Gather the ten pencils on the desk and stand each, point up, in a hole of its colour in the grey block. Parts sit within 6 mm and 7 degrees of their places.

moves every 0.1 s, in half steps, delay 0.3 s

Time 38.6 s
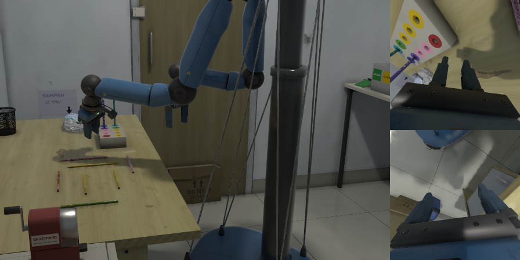C516 R482634732500600500441500419094e562580728 L403628662491592537456530415030e488574630

L505514433473454458500
L508510438474456459500
L509506450475460465500
L508504462481468473500
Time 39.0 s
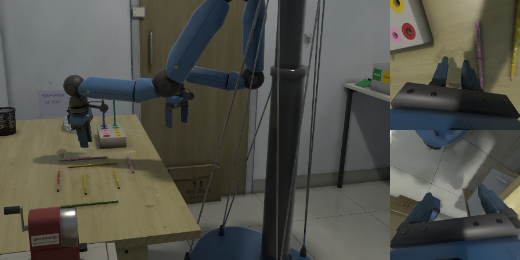C516 R483634732500600500441500419094e562580728 L404632647513597518498519402030e475567630

L505502478487478481500
L503500490491488489500
L501500496
hold
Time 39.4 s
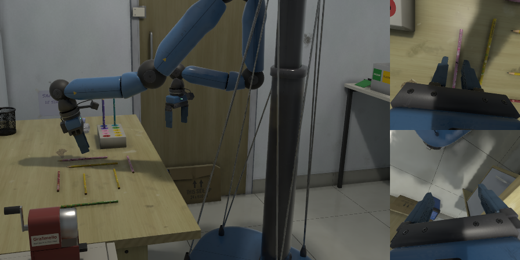C516 R482634732500600500441500419094e562580728 L405633638531594510525502403030e465560628

hold
L500510500
L502522501503502500500
L500526500
L500524500
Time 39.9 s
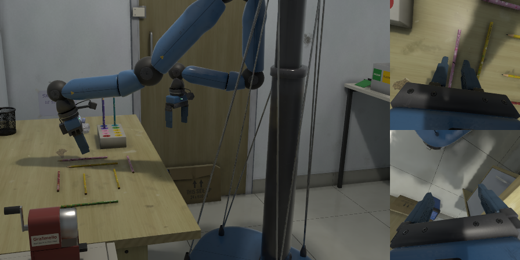C516 R483634732500600500441500419094e562580728 L405633637533594509527500404030e464559629

L500518500
L500510500500500500470
L500504500
L500504500
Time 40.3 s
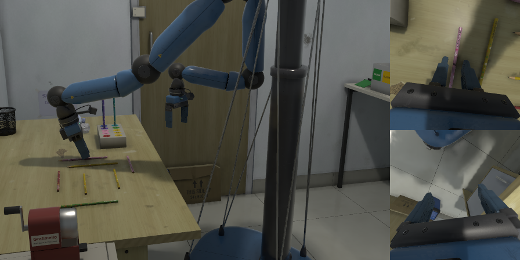C516 R482634732500600500441500419094e562580728 L405639638533594510526501403030e461557629

hold
hold
hold
hold
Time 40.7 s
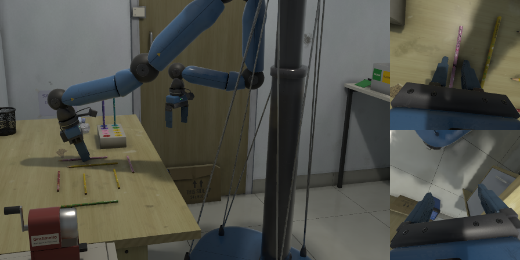C516 R483634732500600500441500419094e562580728 L406640637533594509526501403027e460556629

hold
hold
L497484503498500506500
L493466508495500515500
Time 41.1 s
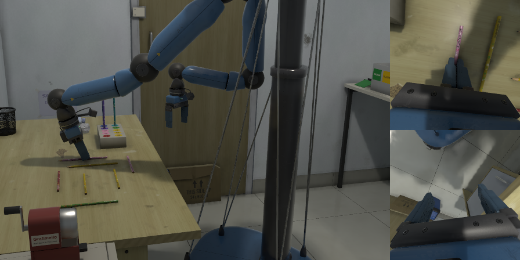C516 R483634732500600500441500419094e562580728 L405640637533594509526501403006e460556629

L489456519492500525500
L487450531487500534500
L483450538485500542500
L481452547482500555500
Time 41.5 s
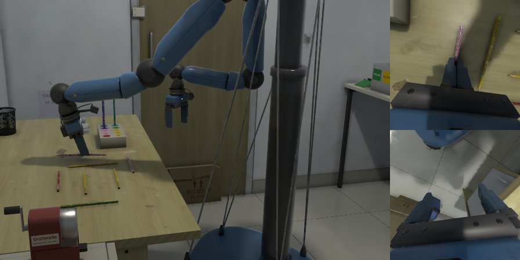C516 R482634732500600500441500419094e562580728 L404634640523597506526500403006e469563630

L479454558480502567500
L481454568480502570500
L489452575481502571500
L498452582483502572500
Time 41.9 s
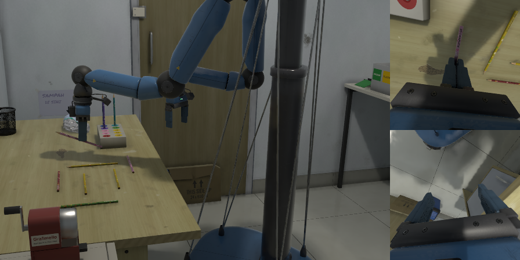C516 R482634732500600500441500419094e562580728 L400623650482598492526497404006e487573635

L511452591483504572500
L530456597484506571500
L544462599488508566500
L552478592491508553500
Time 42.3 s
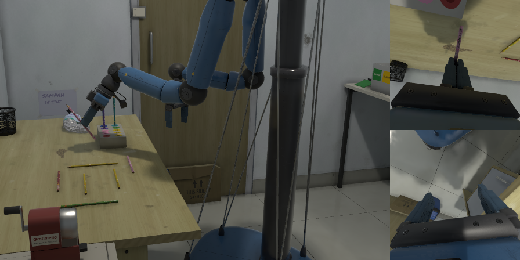C516 R483634732500600500441500419094e562580728 L399613668435573480526497404006e504578637

L550494577494506537500
L537506553498504524500
L522508530498504514500
L508506512
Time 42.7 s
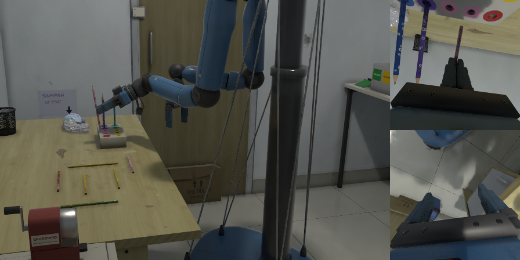C516 R483634732500600500441500419094e562580728 L410608687411540479523500403006e513579638

hold
hold
L501504498
L501510498
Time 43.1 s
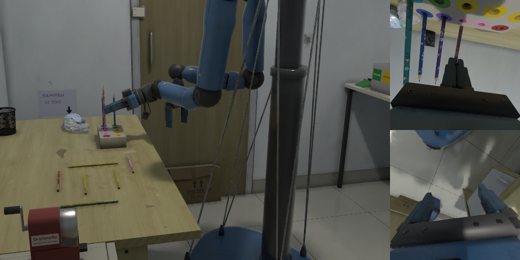C516 R482634732500600500441500419094e562580728 L412609692408534481521500402006e513579639

L501514498500498500500
L500516500
L500522500
L500528500
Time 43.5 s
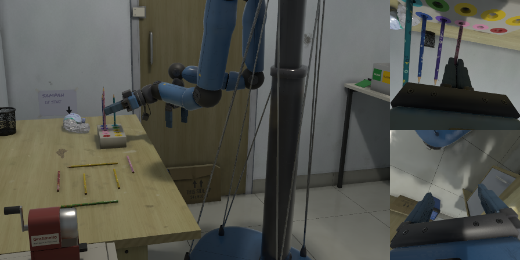C516 R483634732500600500441500419094e562580728 L413611691408534480521500402006e513579639

L500530500
L500528500
L501522498
L501516498
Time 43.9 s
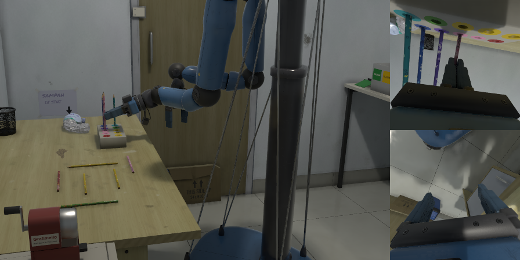C516 R483634732500600500441500419094e562580728 L412617691408534480522500402006e512579640

hold
L500502500
hold
hold
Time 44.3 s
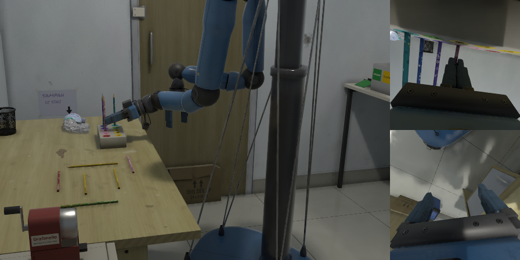C516 R483634732500600500441500419094e562580728 L413620691408534480522500402006e512578641

hold
L500498500500500500516
hold
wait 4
L504500501
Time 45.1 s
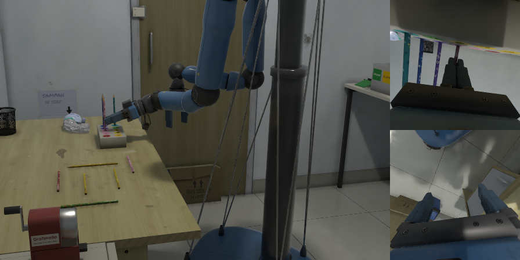C516 R483634732500600500441500419094e562580728 L412620691408534480522500402010e512578641

L520496504501500498500
L534496495501500493500
L543502463502500476500
L543508429505498460508
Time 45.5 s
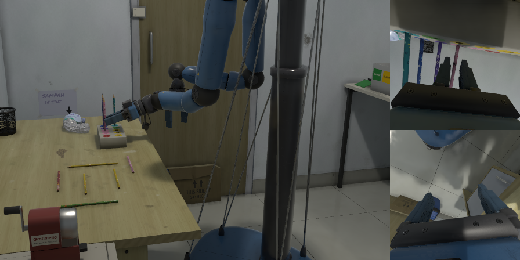C516 R482634732500600500441500419094e562580728 L413620691408534480522500402022e512579640

L532512398507496456500
L516514380505494457500
L507514375504494461500
L505514375504494464500
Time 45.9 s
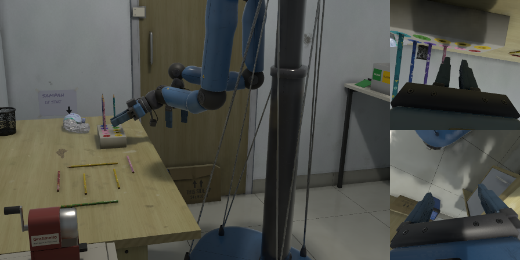C516 R483634732500600500441500419094e562580728 L422621681418554480522498403022e521580628

L502514375503492466500
L502514375502492467500
L500514374503494469500
L500514374505494470500
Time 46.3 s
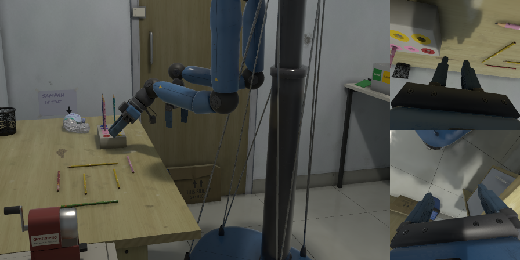C516 R482634732500600500441500419094e562580728 L424624653438576480526496403030e529580622

L500514374505494470500
L499516375505494470500
L499516375508496470500
L502514375508498470500
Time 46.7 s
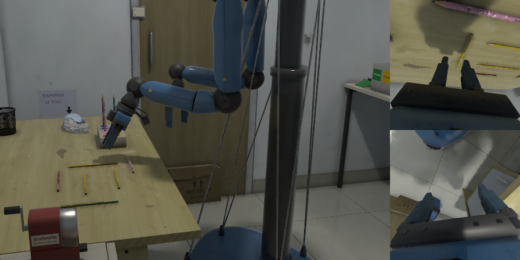C516 R483634732500600500441500419094e562580728 L425627625459589482528493404030e527580625

L503512374508498470500
L503512374509498471500
L505510375509498471500
L505508375509500471500
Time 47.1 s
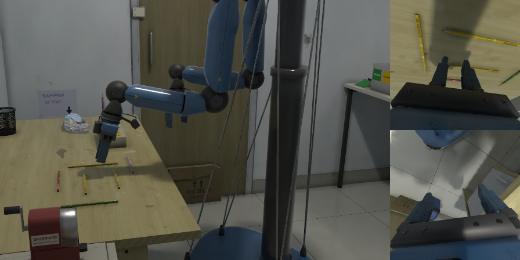C516 R483634732500600500441500419094e562580728 L425631598480597487528493404030e512580623

L503504376512500471500
L505502380513500469500
L506502395512500471500
L506502413510500477500
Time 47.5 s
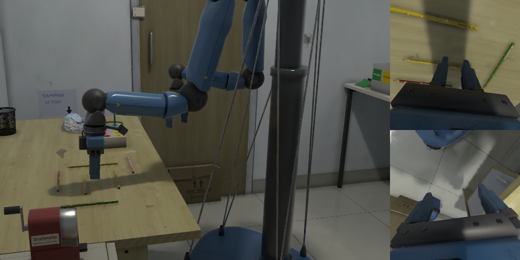C516 R483634732500600500441500419094e562580728 L427633570501600496528496404030e493574608

L505498439507500482500
L504496464503500487500
L503496484
L500498497
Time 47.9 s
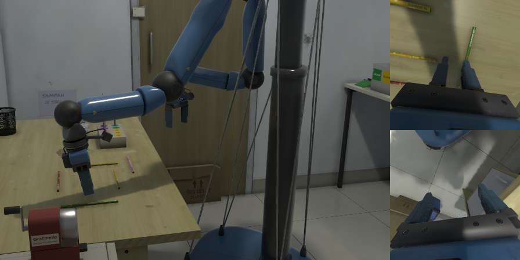C516 R482634732500600500441500419094e562580728 L428634549521598506527501404030e477560591

hold
hold
L498512499500502500500
L498522499
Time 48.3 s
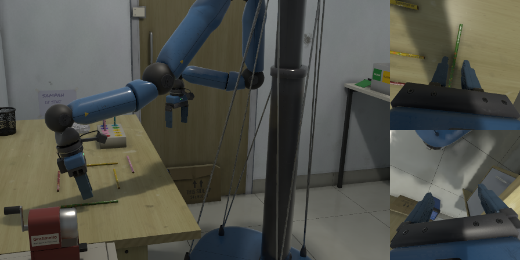C516 R483634732500600500441500419094e562580728 L429633546525597507527500404030e475558589

L498526499
L500526500
L500518500
L500510500499500502470
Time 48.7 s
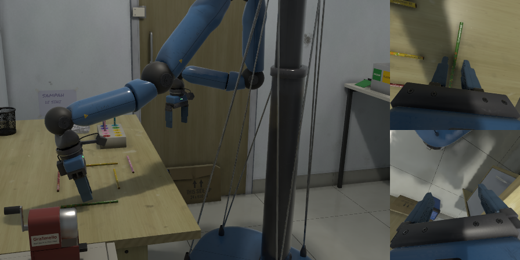C516 R483634732500600500441500419094e562580728 L428636545525596507526500404030e474556588

L500504500
L500502500
L500502500
hold
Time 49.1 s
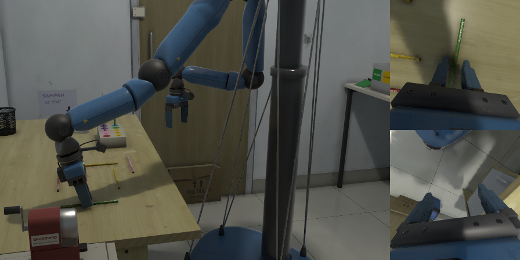C516 R482634732500600500441500419094e562580728 L428640545525597507526500404030e473555587

hold
hold
hold
L499486507503504503500
